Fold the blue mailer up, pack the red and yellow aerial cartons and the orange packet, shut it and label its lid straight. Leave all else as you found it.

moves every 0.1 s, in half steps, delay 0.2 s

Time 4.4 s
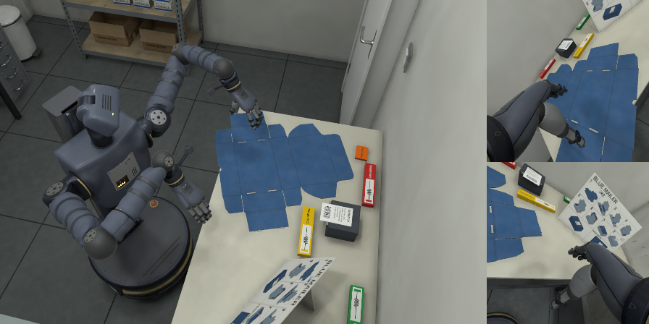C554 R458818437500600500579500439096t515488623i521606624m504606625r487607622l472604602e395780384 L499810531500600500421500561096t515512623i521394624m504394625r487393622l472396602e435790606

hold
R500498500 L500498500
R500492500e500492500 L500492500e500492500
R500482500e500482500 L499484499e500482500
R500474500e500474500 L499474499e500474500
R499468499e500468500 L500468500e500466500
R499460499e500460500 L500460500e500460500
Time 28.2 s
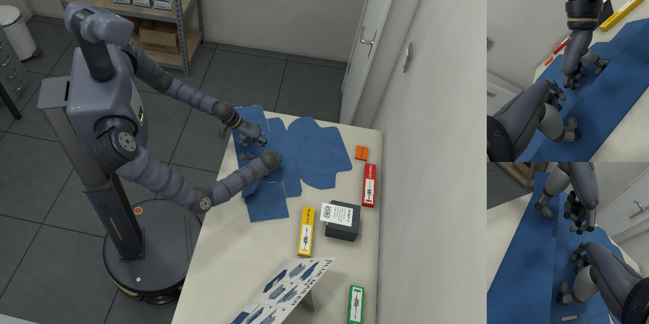C554 R525857506503600502521498598031t517517607i515582608m506544575r490540566l479539559e464799432 L510848528517599498403517519026t520481605i516424607m506456574r490460566l479461559e416808581

Rt498511498i502487497l501500497
Ri501490497m500500497r500500497 Lt499502500
Ri501494498m500500497r500500497l501501497 Lt500503500
R499508501500500500500t500492501i499508501m500500503r500500502l500500502 Lt502503501
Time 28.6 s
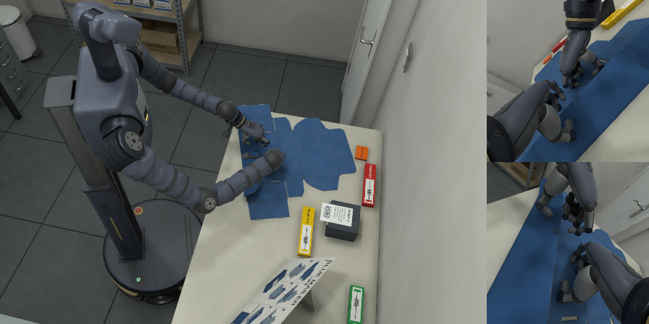C554 R528858507501600501521498598023t517521606i517573607m506544572r490540564l479539558e465799431 L513849528513599498403513519026t512481606i516424607m506456574r490460566l479461559e418809581

Rt500489502r500500502l500499502 L504510504500500500500
Rt500488502i499507502l500499503 Lt503502500
Rt500490501r500500502l500500502
R499516493t500491500 Lt502501500
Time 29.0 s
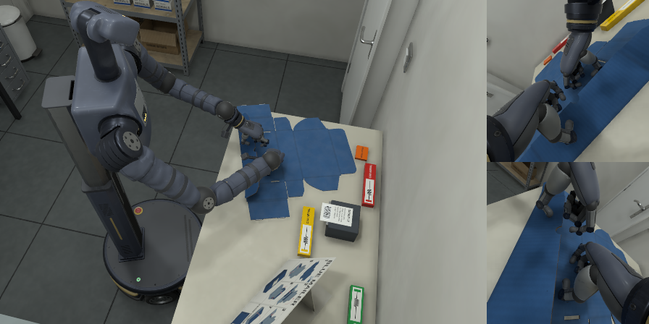C554 R527858508502600501521498598023t516522606i516575607m506543573r490540564l479539558e465799432 L512848528513599498403514520028t513483606i516424607m506456574r490460566l479461559e417808581

R499526493
R499536493t501493500
R499548490t501493500
R497552489 L496498504500502503500t501500500
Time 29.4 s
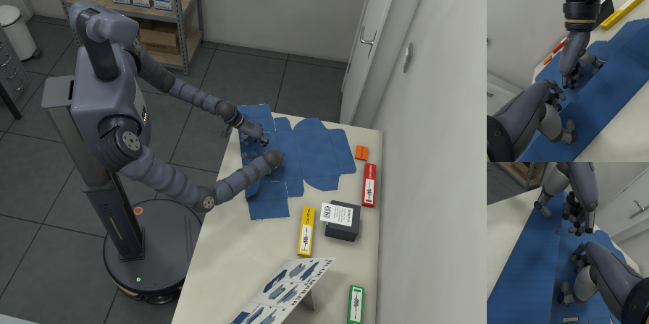C554 R527857508503600501521498598029t515517607i516577608m506544574r490540566l479539560e465798432 L512848528514599498403514520028t515483607i516424607m506456574r490460566l479461559e417808581

R499552487 L484480513503508509500
R499552487t502495500 L469474517504510510500
L452480513501506507500
R507506502501500501500 L521514499500498500500
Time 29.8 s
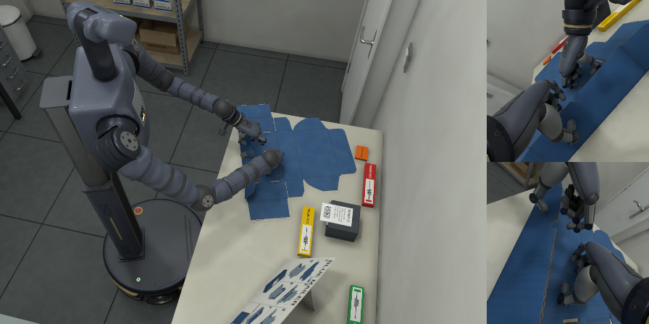C554 R527857508503600501522498598030t515516607i516577608m506544574r490540566l479539560e465798433 L508845529511599499403511523029t517484607i516424607m506456574r490460566l479461559e417807584

R507506502
R510508502504500501500 Lt499499499
Rt499501499
Rt499502499 Lt499499499
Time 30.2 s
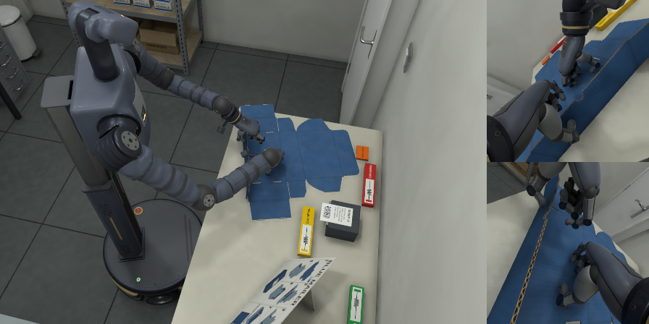C554 R528857509503600500522499598032t517513608i516577608m506544574r490540566l479539560e466798433 L509845529510600499403510524029t517484607i516424607m506456574r490460566l479461559e417807585

Rt499502499 Lt499499500
hold
Rt501501499
L503502500
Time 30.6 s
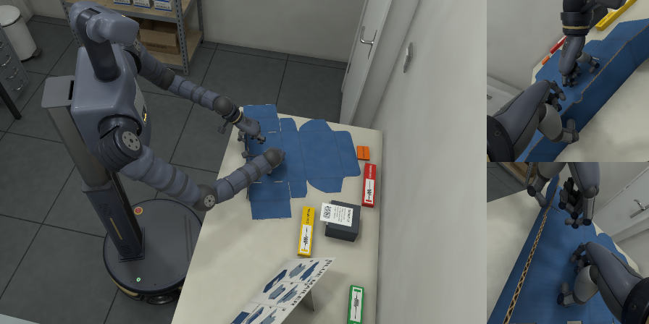C554 R528857509503600500522499598030t516516607i516577608m506544574r490540566l479539560e466798434 L508845529510599499403510524028t516483606i516424607m506456574r490460566l479461559e417807585

hold
R500508500
R500516500 Lt500499499
R499524499 L497500503
R499534499 L476492512499506504500
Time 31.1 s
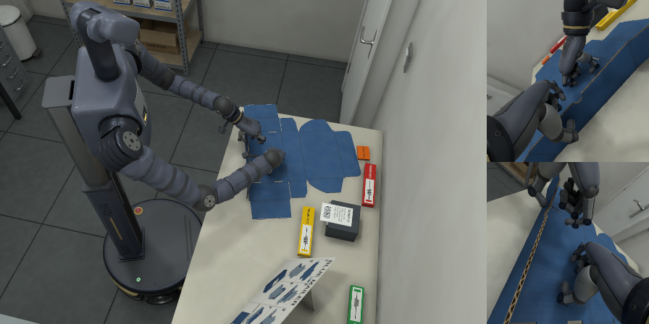C554 R528857509503600501522499598028t516517606i516577607m506544574r490540566l479539560e465798433 L509845529510600500403510524028t516483607i516424607m506456574r490460566l479461559e417807585

R499540499 L457482525498510507500
Rt500499500 L451466539500510506500t500501500
R500540500 L456458546501510504500t500502501
L463468548501516501500
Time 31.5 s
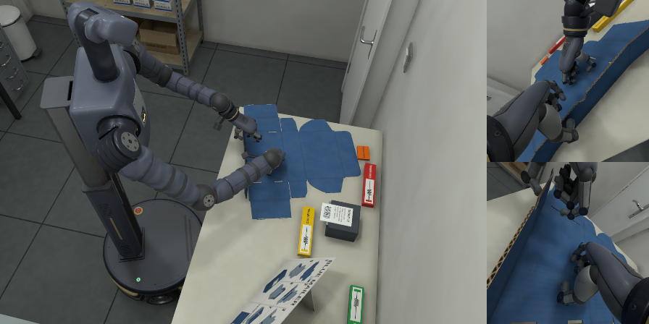C554 R528858508504600501522498598028t516518606i516577607m506544574r490540566l479539560e466798434 L503842531508600499404508527027t516481606i516424607m506456574r490460566l479461559e414805589

L468484545503522497500
Rt499498501i499500501 L470496543504528493500
R492540497500498503500 L467502543504530493500
R466540488500494503500 L467504543506532492500
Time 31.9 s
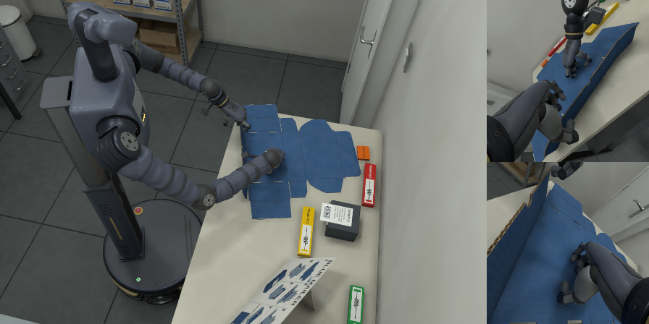C554 R528858509504600501522499598028t516518606i516577607m506544574r490540566l479539560e466798434 L492835541509600500408508539028t516483607i516424607m506456574r490460566l479461559e406797603

R438540479500492503500t500498501 L467504543504534490500
R418540471499490504500t504497501 L464502543504534490500
R418540468499490504500t507496501 L463500536504528490500
R448538475t508495501i499500502 L477500519503516494500
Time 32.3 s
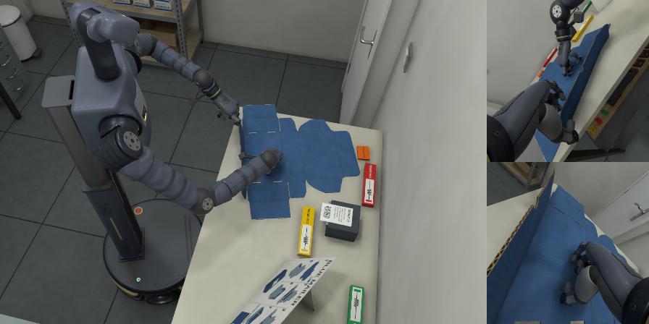C554 R524858508505600501519498598026t510519606i516577606m506544574r490540566l479539560e463800430 L484835550516599501421513560028t516483607i516424607m506456574r490460566l479461559e397783616

R480538486t509495502
Rt510494502i499500503
Rt511494502
R492540489t511494502 L506502500
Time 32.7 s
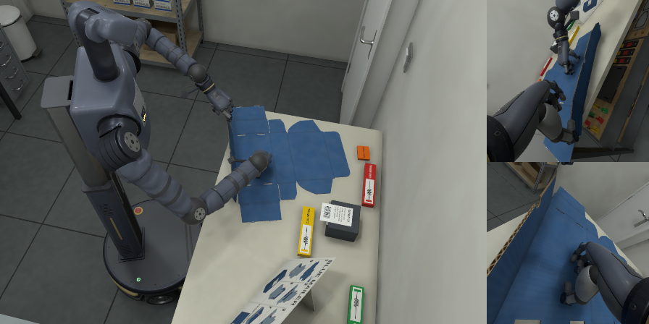C554 R515858505505600501515498599026t511519606i516577606m506544574r490540566l479539560e458803424 L479834555522598501430515570028t516483607i516424607m506456574r490460566l479461559e393773622

R490540490t512494502
Rt512494501
hold
R503502500500500500500t512494501i499503503
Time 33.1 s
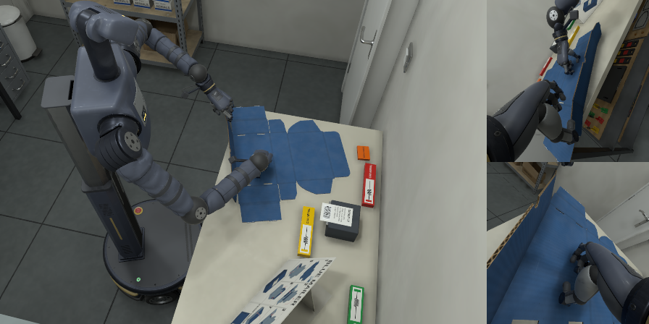C554 R515858505505600501514498599027t513518606i516575607m506544574r490540566l479539560e459803424 L479834555521598501430515570028t516483607i516424607m506456574r490460566l479461559e393773622

Rt512494501
R503506500i499503501
Rt498500500
Rt497501500
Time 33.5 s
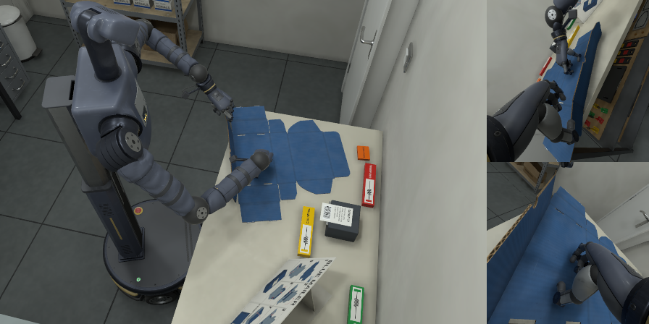C554 R516857506505600501514499599032t524513607i516577609m506544574r490540566l479539560e459802424 L480835555521598501430514570028t516483607i516424607m506456574r490460566l479461559e394773622

R499512499t496502499i500501499 L504510501
R500520497t498502499i500500499 L511532503500498500500
R500528500t497502499i500499499 L518550505501496501500
R500534500t496501500 L520556506
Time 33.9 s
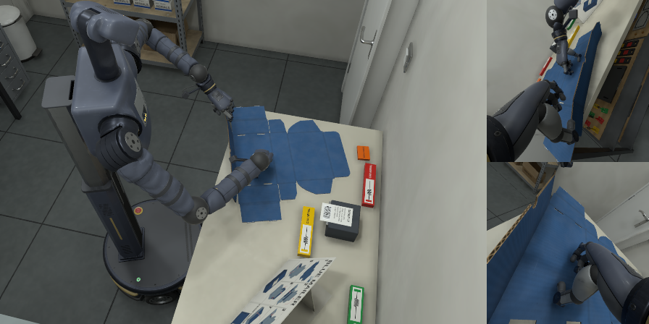C554 R516857505505600501514498599032t522514607i516579609m506544574r490540566l479539560e459802424 L480835555521598501430514570028t516483607i516424607m506456574r490460566l479461559e394774622

R500540500t495500500i500498500 L518546502501504501500
Rt495500500 L516526502503520500500
R507504502t494500500i500498500 L506498503499498501500
Rt493500500
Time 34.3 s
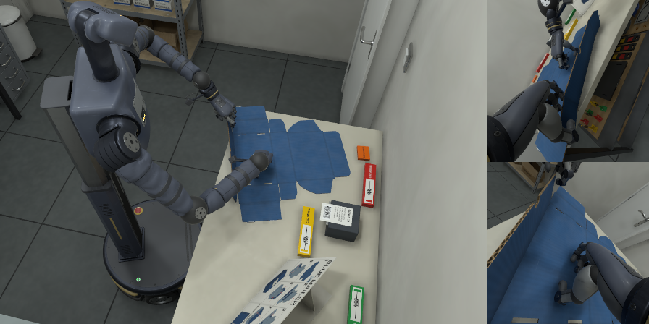C554 R516857505506600501515498599029t521517606i516578608m506544574r490540566l479539560e459802425 L482845555521598502430513570028t516483607i516424607m506456574r490460566l479461559e396780618

hold
Rt499500500
Rt501499500
R500506497
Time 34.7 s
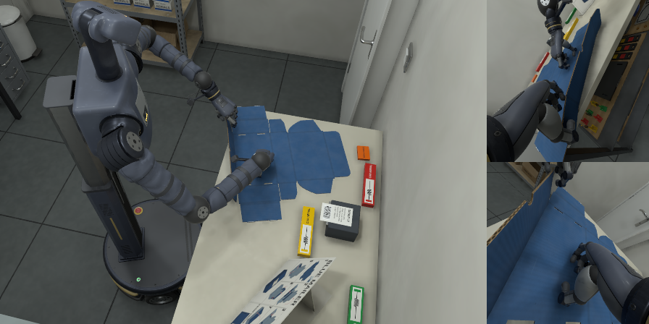C554 R517857506505600501514499599028t515517606i516576607m506544574r490540566l479539560e459802425 L483845556520598501429514569028t516483607i516424607m506456574r490460566l479461559e396779619

R500518497
R499528499t502499500i500501500
R499530499t502499501
R499530499499500501500t502498501
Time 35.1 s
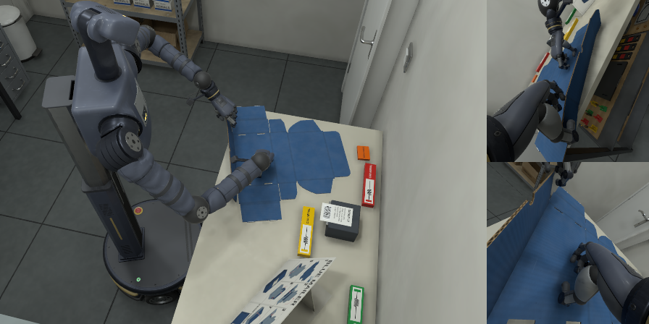C554 R517857506505600501514498599028t515518606i516576607m506544574r490540566l479539560e459802425 L483844556520598501429514569028t516483607i516424607m506456574r490460566l479461559e396779619

hold
Rt502498501i499501501
Rt503498501 L506504503
R499534499 L507508504501504499500
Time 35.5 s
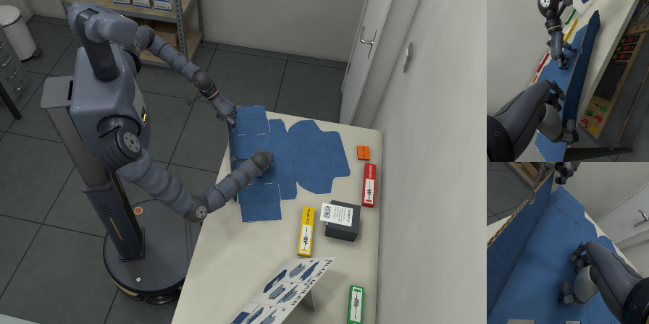C554 R517858506506600501515498599028t515518606i516577607m506544574r490540566l479539560e459802425 L482844556520598501429514569028t516483607i516424607m506456574r490460566l479461559e396779619

R499536499t503497501i499501502 L510512504504512499500
L511510503506522500500
R496538499t503497501 L514504503507530502500
L513502502507534502500
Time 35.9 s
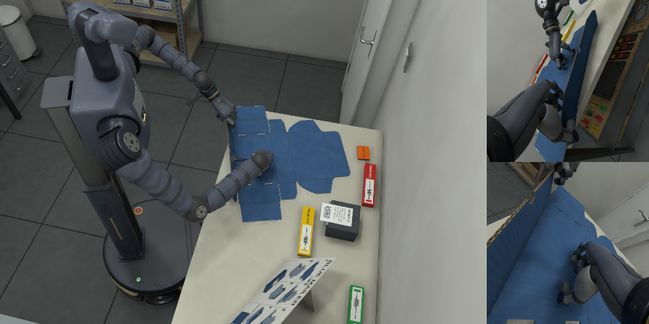C554 R517858506507600500515499599028t515518606i516577607m506544574r490540566l479539560e459802426 L482845556521598502431513571028t516483607i516424607m506456574r490460566l479461559e397778619

L513502502507534502500
Ri499502502 L511502503507534502500
Ri499503502 L513500502507534502500
L513500502507536502500
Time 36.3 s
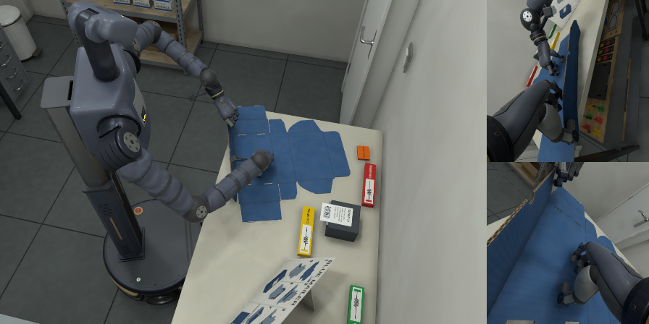C554 R517857506507600501514498599028t515517606i516576607m506544574r490540566l479539560e459802426 L484845556522598503451508587028t516483607i516424607m506456574r490460566l479461559e404774621

Rt504498501 L516500502507536502500
L516502502507536502500
Ri499504502 L516502502506534503500
L516502502506530503500t500499499
